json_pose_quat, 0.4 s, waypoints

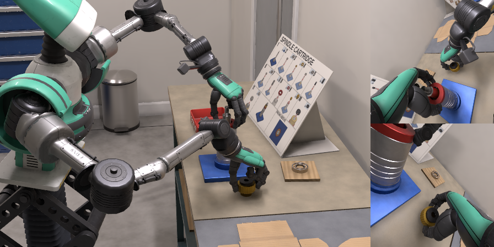R 574 -52 29, 0 0 -100, 87 49 0, 48, tips 16 14 124, 24 78 125, 7 77 125, -10 42 56, -22 42 51. L 511 87 157, 1 0 -100, -89 45 -1, 53, tips 15 -12 125, 24 -79 125, 6 -80 125, -10 -40 66, -22 -39 59. Camera 600 -1528 875, -12 91 -41, 99 12 -2
{"right": {"position": [0.574, -0.052, 0.029], "rotation": [0.001, -0.503, -0.864, 0.001], "gripper": 0.048, "thumb": [0.016, 0.014, 0.124], "index": [0.024, 0.078, 0.125], "middle": [0.007, 0.077, 0.125], "ring": [-0.010, 0.042, 0.056], "little": [-0.022, 0.042, 0.051]}, "left": {"position": [0.511, 0.087, 0.157], "rotation": [0.003, -0.522, 0.853, -0.002], "gripper": 0.053, "thumb": [0.015, -0.012, 0.125], "index": [0.024, -0.079, 0.125], "middle": [0.006, -0.080, 0.125], "ring": [-0.010, -0.040, 0.066], "little": [-0.022, -0.039, 0.059]}}

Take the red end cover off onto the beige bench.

{"right": {"gripper": 0.066, "thumb": [0.016, 0.006, 0.124], "index": [0.024, 0.087, 0.125], "middle": [0.007, 0.087, 0.125], "ring": [-0.010, 0.040, 0.062], "little": [-0.021, 0.040, 0.056]}, "left": {"gripper": 0.035, "thumb": [0.017, -0.035, 0.121], "index": [0.023, -0.067, 0.123], "middle": [0.007, -0.069, 0.123], "ring": [-0.010, -0.040, 0.061], "little": [-0.020, -0.039, 0.055]}}
